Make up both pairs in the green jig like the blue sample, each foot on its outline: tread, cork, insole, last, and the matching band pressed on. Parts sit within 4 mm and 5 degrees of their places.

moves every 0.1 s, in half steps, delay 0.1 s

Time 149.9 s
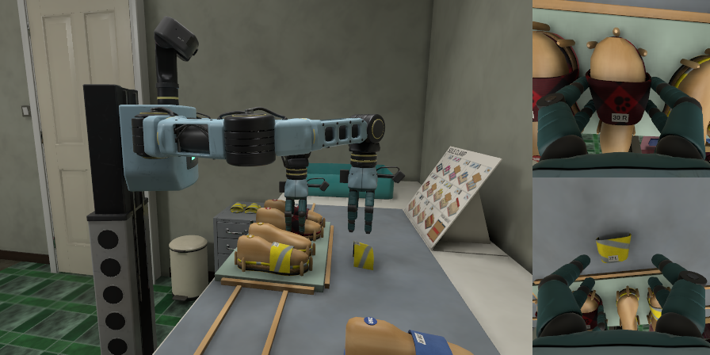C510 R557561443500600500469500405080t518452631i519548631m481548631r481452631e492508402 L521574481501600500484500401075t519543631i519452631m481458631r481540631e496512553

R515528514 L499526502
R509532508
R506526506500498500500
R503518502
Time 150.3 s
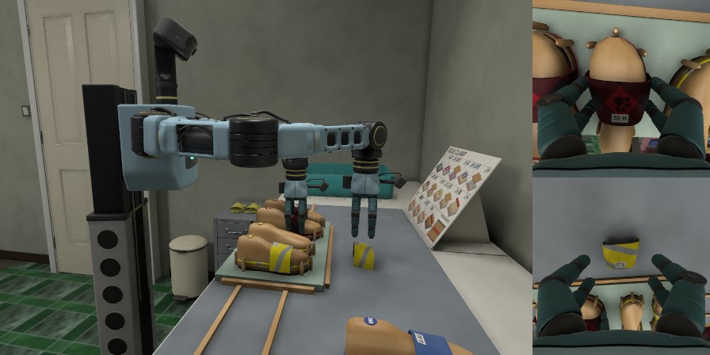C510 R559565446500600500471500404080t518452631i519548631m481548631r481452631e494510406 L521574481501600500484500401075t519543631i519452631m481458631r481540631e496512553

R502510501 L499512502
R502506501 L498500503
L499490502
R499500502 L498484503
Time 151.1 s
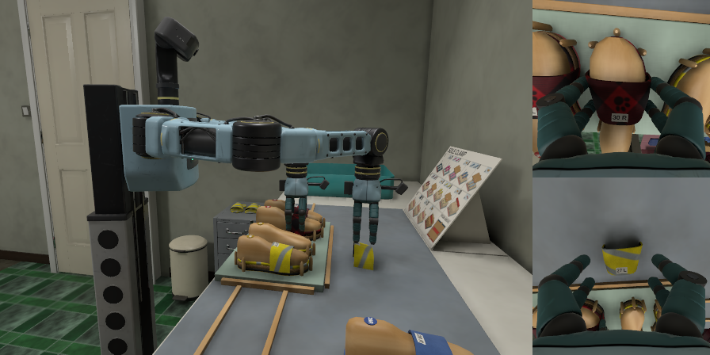C510 R560568446500600500472500404080t518452631i519548631m481548631r481452631e494511406 L521572481501600500484500401075t519543631i519452631m481458631r481540631e496511554

hold
hold
R494522501 L497502501
R494544501498498499500 L497508501
R494564501
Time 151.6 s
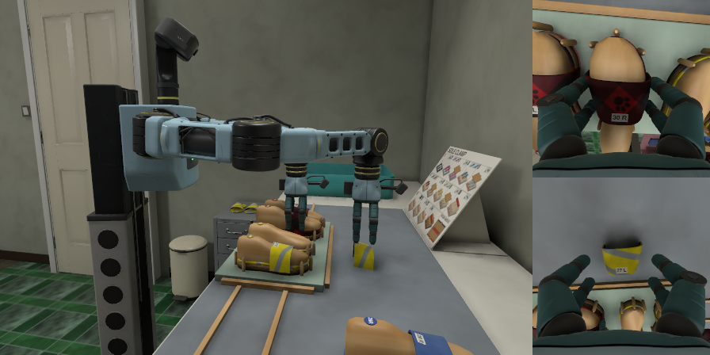C510 R560568446500600500472500404080t518452631i519548631m481548631r481452631e494511406 L521572481501600499484500401075t519543631i519452631m481458631r481540631e496511554

R496566502 L497506501502500501500t500481498i500530497m500527496r500475496
R496554502 L497500501t500494500i500510501m500509500r500491500
R497536501t500507500i500493500m500494500r500507500 L497496501t500501500i500499500m500499500r500501500
R497520501t500513500i500487500m500488500r500513500 L498480503t500503500i500497500m500497500r500503500
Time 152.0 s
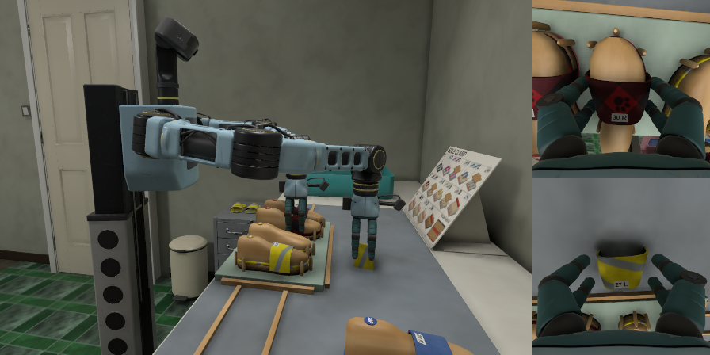C510 R560579446500600500473500404080t518452631i519548631m481548631r481452631e494516407 L521574481501600500484500401075t519543631i519451631m481458631r481540631e496512553

Rt500513500i500487500m500488500 L498458503t500505500i500496500m500496500r500505500
Rt500500501i500498500m500488500r500512500 L497428508t500505500i500496500m500495500r500509500
Rt500499500i500500501m500489500r500502500 L496408518t500503500i500499500m500496500r500507500
Rt500510500i500485500m500489499r500512499 L495402546i500504500r500504500
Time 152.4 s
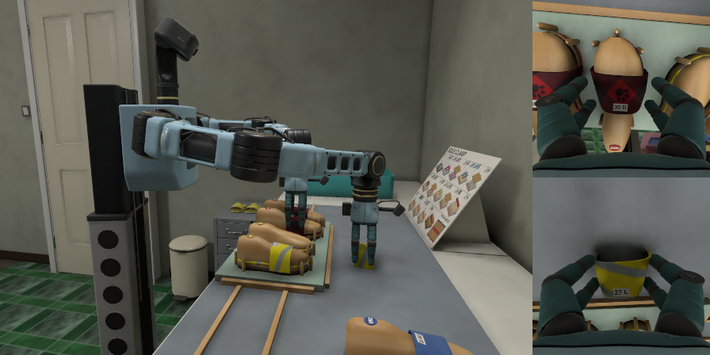C510 R560581446500600500473500404069t518458631i519543631m481538631r481462631e494516407 L521568481501600500484500401084t519548631i519447631m481454631r481545631e496509553

R496498502t500520497i500472496m500478495r500525495 L490412576
R491484504t500527495i500462491m500468491r500536490 L490436607
R482464506 L489460625
R457440509501498503500t500524496m500468491r500533491 L487478624
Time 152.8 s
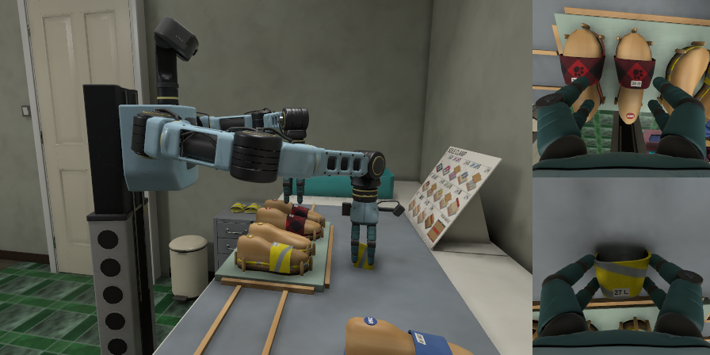C510 R559581446500600500473500404066t518460631i519542631m481536631r481464631e494516407 L520553491501600500484500401082t519549631i519451631m481452631r481549631e496503564

R426424513501496506500 L487488612
R393422516500496507500 L488494587
R368426519502494508500e455470439 L492498563
R354432523501494510500e453472443 L494500536
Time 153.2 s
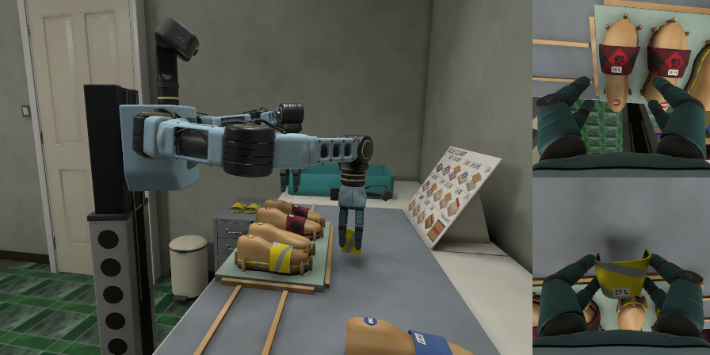C510 R550570448499600500474500403066t518460631i519542631m481536631r481464631e490513400 L519550509501600500484500401082t519549631i519451631m481451631r481549631e493502581

R348436521502492513500
R354442523502494513500
R365452520502494513500
R389472516501494510500
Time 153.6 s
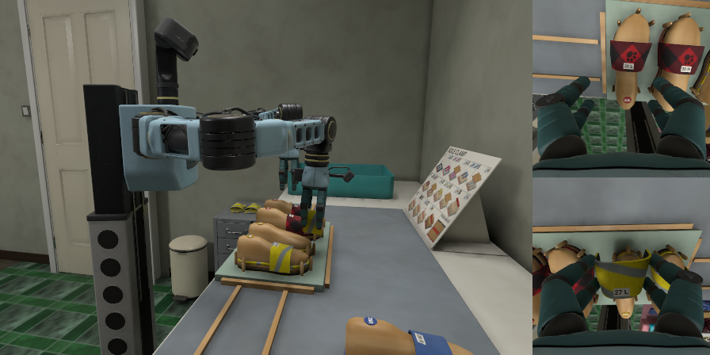C510 R526560452495600501478500402066t518460631i519542631m481536631r481464631e482508391 L518550514500600500484500401082t519549631i519451631m481451631r481549631e491502585

R417494512
R448510508
R474518505
R489514503
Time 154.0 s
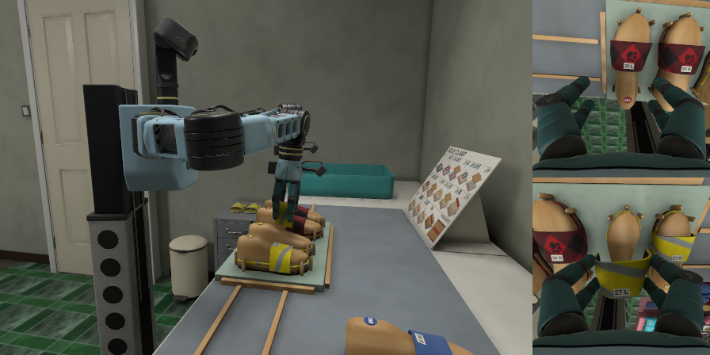C510 R511557454491600501480499402066t518460631i519542631m481536631r481464631e478508387 L518550514500600500484500401082t519549631i519451631m481451631r481549631e491502585

R496510502501500503500
hold
hold
hold
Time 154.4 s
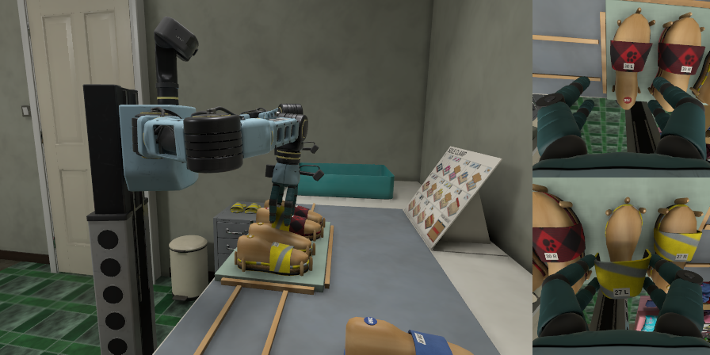C510 R510559454490599501480499402066t518460631i519542631m481536631r481464631e478509387 L518551514500600500484500401082t519549631i519451631m481451631r481549631e491502585

R494520501
R493540500
R492556502
R492558502
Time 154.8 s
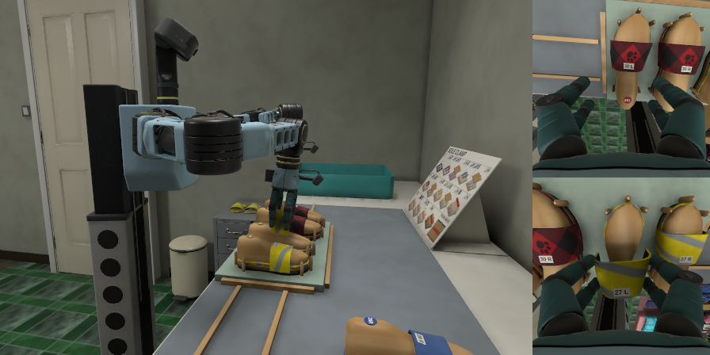C510 R509563454489599501480499402066t518460631i519542631m481536631r481464631e477510387 L518550514500600500484500401082t519549631i519451631m481451631r481549631e491502585

R492550502499500497500
R493540500
R500526500500500493500
R508516498499502490500
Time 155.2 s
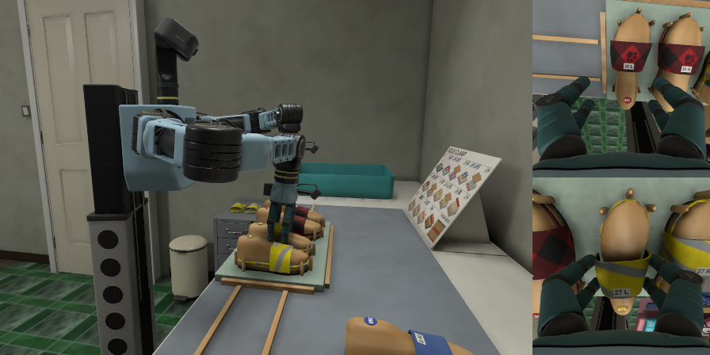C510 R508572454490600501480499402066t518460631i519542631m481536631r481464631e477513387 L518550514500600500484500401082t519549631i519451631m481451631r481549631e491502585

R517510496498506487500
R519508495498510487500
R520506494498512487500
R519504495497512489500
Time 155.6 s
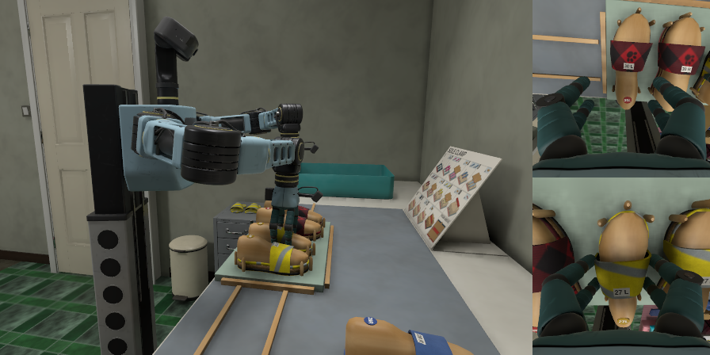C510 R511574453497600501477500403066t518460631i519542631m481536631r481464631e476514386 L518551514500600500484500401082t519549631i519451631m481451631r481549631e491502585

R513502498
R504502500499506497500
R499510502e503494502
R499518502e503498502
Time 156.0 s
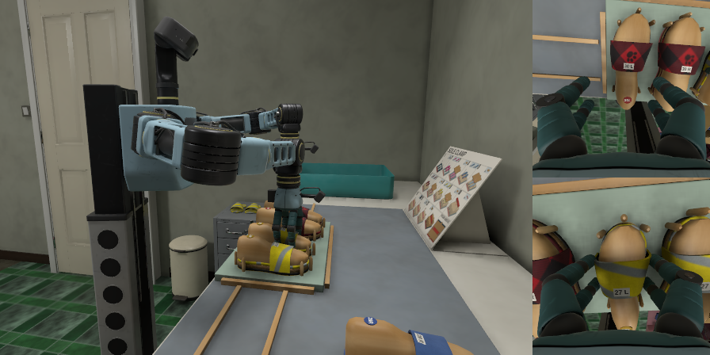C510 R514574453500600500472500404066t518460631i519542631m481536631r481464631e476514386 L518550514500600500484500401082t519549631i519451631m481451631r481549631e491502585

R499524502
R499530502
hold
hold
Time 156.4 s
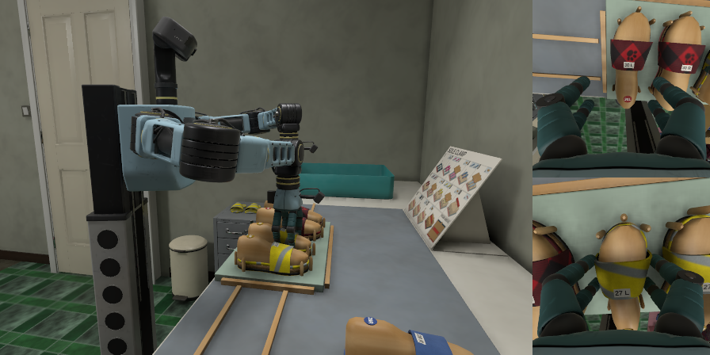C510 R514575453501600500472500404066t518461630i519543631m481537631r481465631e477513386 L518550514501600500484500401081t519549631i519451631m481451631r481549631e491502585

L503500499
R498524499
R498514499
R498502499
R498492499
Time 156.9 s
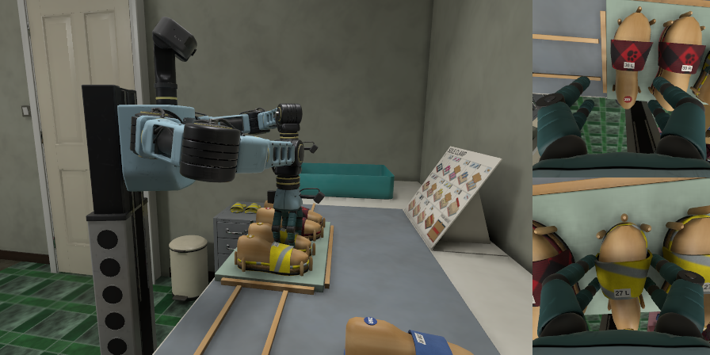C510 R514575453501600499472500404066t518461630i519543631m481537631r481465630e477513387 L518550514500600500484500401081t519549631i519451631m481451631r481549631e491503585

R498486499
R498484499
R497486501
R496490502
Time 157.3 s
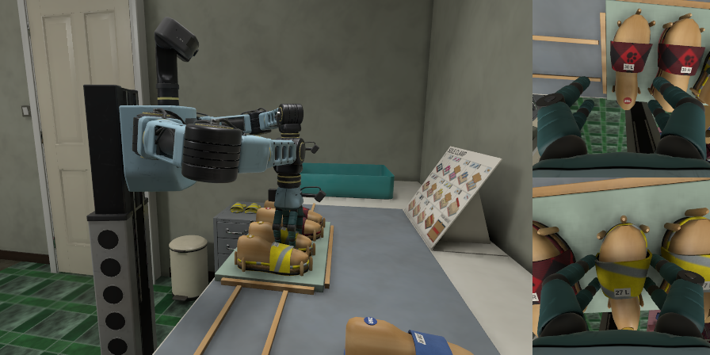C510 R514574453500600500472500404066t518461630i519543631m481537631r481465630e476513386 L519550514500600500484500401081t519549631i519451631m481451631r481549631e491502585

hold
hold
hold
hold
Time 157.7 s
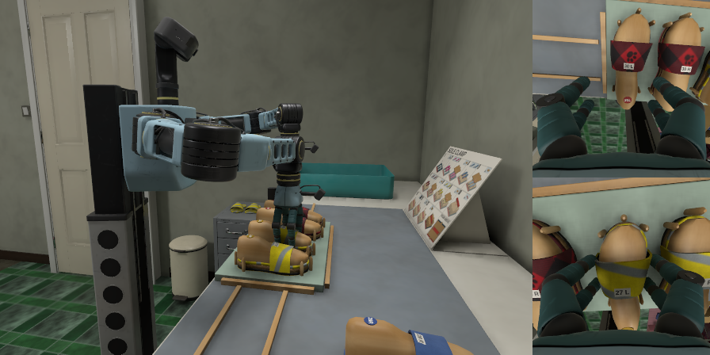C510 R514573453500600500472500404066t518461630i519543631m481537631r481465630e476512386 L518550514500600500484500401081t519549631i519451631m481451631r481549631e491502585

hold
R497504501 L489496510
R499510502499500497500 L482492517
R499510502 L470488529
Rt500517498i500471496m500474495r500525495 L462486535
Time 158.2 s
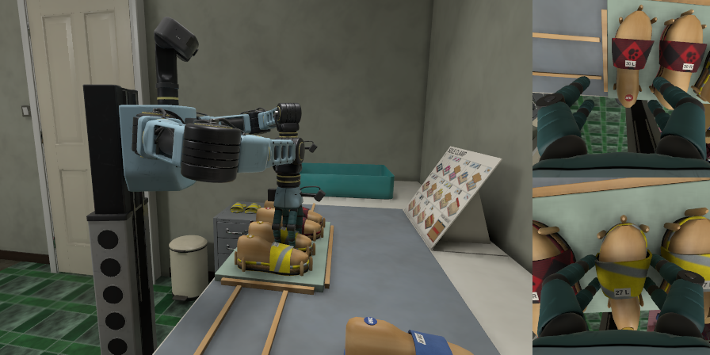C510 R514574453501600500472500404066t518461630i519543631m481537631r481465630e476513386 L517550515500600500484500401081t519549631i519451631m481451631r481549631e491502586

R497500501500500500500t500506500i500490500m500491499r500509499 L459484540
R497496501t500499500i500501500m500501500r500499500 L459484540
R497480501t500497500i500503500m500503500r500497500 L459484540
R496458502t500496500i500504500m500505500r500496500 L457484539
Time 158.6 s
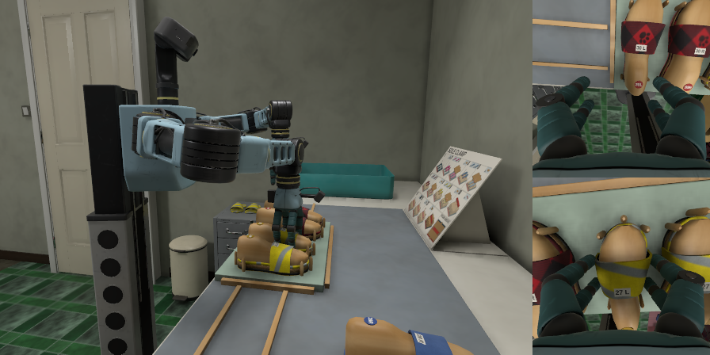C510 R514574453501600500472500404069t518459631i519545631m481539631r481463631e476513386 L511547521501600500484500401081t519549631i519451631m481451631r481549631e487502593

R490426508 L456484541
R482398517i500501500m500504500r500494500 L456484541
R466382533i500497500 L456484541
R448380550t500496500i500501500m500505500r500492500 L456482541
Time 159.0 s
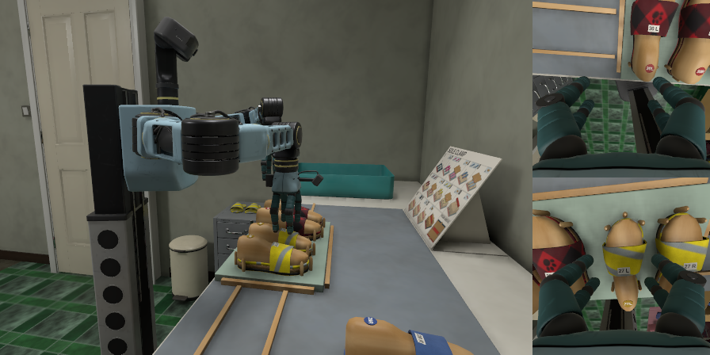C510 R513564454502600500472501404075t518456631i519547631m481543631r481460631e476510386 L504545527501600500484500401081t519549631i519451631m481451631r481549631e483501600

R425396571e542458538 L456482541
R411416586501500503500e551454550 L456484541
R410438588 L459484540
R417456580500500504500 L460484539501500503500
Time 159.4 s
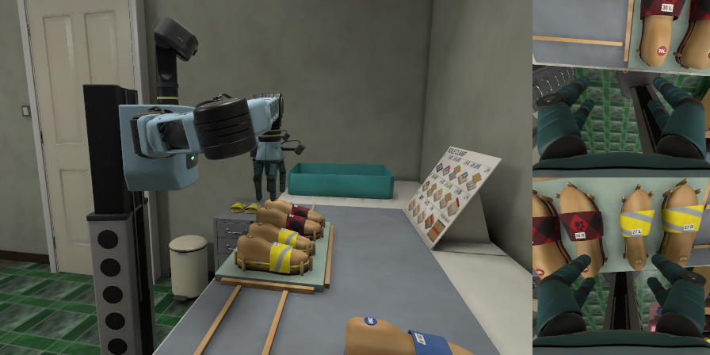C510 R501545466502600500472501404079t518452631i519548631m481547631r481453631e482503391 L497542535501600500484500401081t519549631i519451631m481451631r481549631e477500606

R433470562 L466486533
R452480543 L474490524
R471488524 L483494513
hold
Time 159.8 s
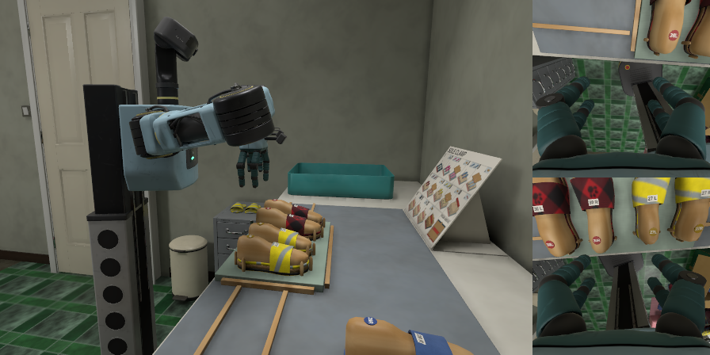C510 R491540476501600499472500404079t518452631i519548631m481547631r481452631e490498400 L491540540500600500484500401081t519549631i519451631m481451631r481549631e471500611

hold
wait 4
R498500499 L499500497
R499500497
hold
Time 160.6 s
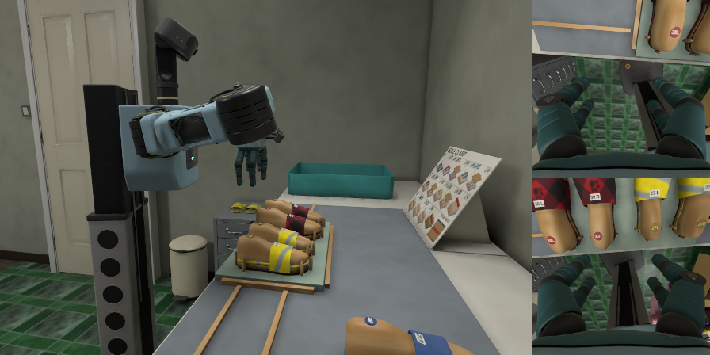C510 R490540477500600500472500404079t518452631i519548631m481547631r481452631e490497402 L491540540500600500484500401081t519549631i519451631m481451631r481549631e471500612

R498500499
hold
hold
hold
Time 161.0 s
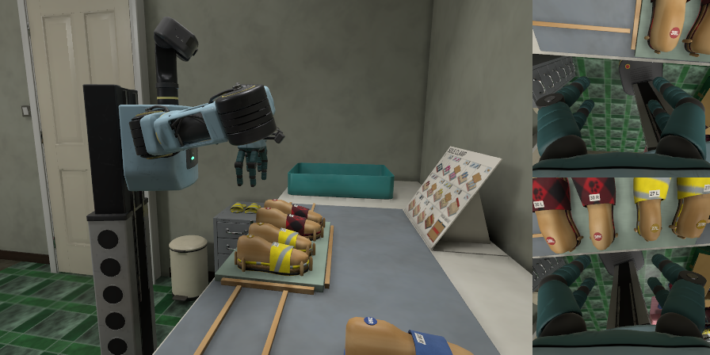C510 R490540476500600500472500404079t518452631i519548631m481547631r481452631e490497401 L491540540500600500484500401081t519549631i519451631m481451631r481549631e471500612

hold
hold
hold
hold
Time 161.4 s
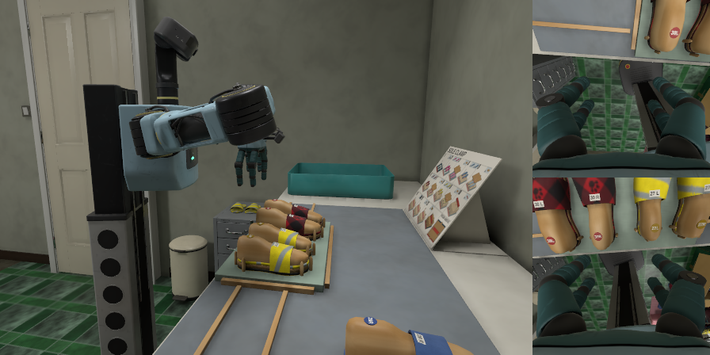C510 R490540477500600500472500404079t518452631i519548631m481547631r481452631e490497401 L491540540500600500484500401081t519549631i519451631m481451631r481549631e471500612

hold
hold
hold
hold
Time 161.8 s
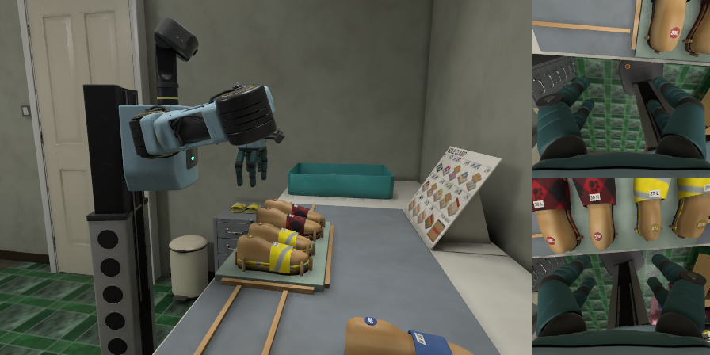C510 R490540477500600500472500404079t518452631i519548631m481547631r481452631e490497401 L491540540500600500484500401081t519549631i519451631m481451631r481549631e471500612

done
